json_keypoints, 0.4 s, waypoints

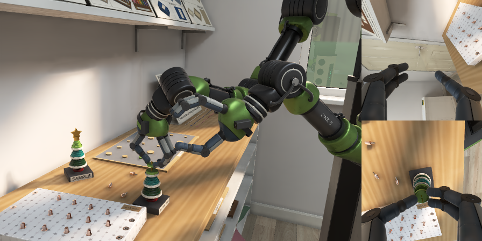R 579 137 926, 0 -1 -100, -90 44 0, 16, tips 0 -16 128, 12 17 131, -12 17 131. L 507 338 1092, 96 26 -13, -13 -3 -99, 53, tips 0 35 145, 12 -35 146, -12 -35 146. Base. Camera 512 907 1265, -1 -96 -26, -100 0 4
{"right": {"points": [579.2, 138.4, 1045.9, 595.2, 129.2, 926.0, 563.0, 145.0, 925.8], "thumb": [0.0, -15.9, 128.1], "index": [11.5, 16.5, 130.8], "middle": [-11.5, 17.5, 131.1]}, "left": {"points": [391.8, 306.9, 1107.9, 502.1, 336.6, 1056.0, 511.3, 339.1, 1128.5], "thumb": [0.0, 35.4, 145.3], "index": [11.5, -34.7, 146.4], "middle": [-11.5, -34.7, 146.4]}, "base": [0.0, 0.0, 0.000]}

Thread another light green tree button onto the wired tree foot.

{"right": {"points": [578.3, 137.5, 1034.5, 587.6, 131.5, 914.5, 568.6, 140.9, 914.5], "thumb": [0.0, -12.0, 126.0], "index": [11.5, 12.6, 128.9], "middle": [-11.5, 14.2, 128.7]}, "left": {"points": [391.8, 306.9, 1107.8, 502.0, 336.7, 1055.9, 511.3, 339.1, 1128.5], "thumb": [0.0, 35.8, 145.3], "index": [11.5, -34.3, 146.2], "middle": [-11.5, -34.3, 146.2]}, "base": [0.1, -0.1, 0.000]}
